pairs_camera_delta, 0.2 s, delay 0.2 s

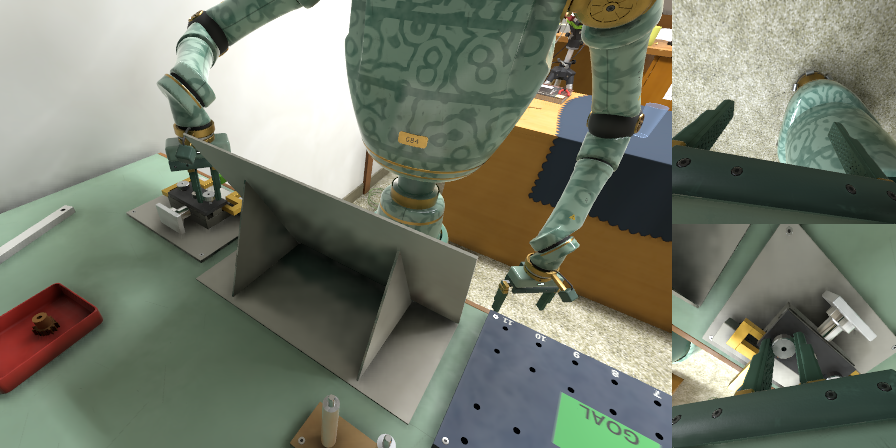R -262 -60 721, -4 79 61, -94 17 -29, 24. L 467 208 894, -5 79 61, -100 1 -9, 110. Base. Camera 1277, 4 -79 -61

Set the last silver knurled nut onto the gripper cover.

R: position x=+0 y=+4 z=+3 grip=-24 | base forward=+0 left=+0 turn_left=+0.0
